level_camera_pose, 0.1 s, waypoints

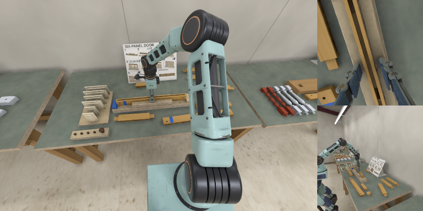R -47 638 564, 0 100 0, -12 0 99, 40. Base. Camera 726, 0 79 61, 100 0 0
R488660391500600500488500599040 B500500500

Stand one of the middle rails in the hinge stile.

R488658391500600501489499599040
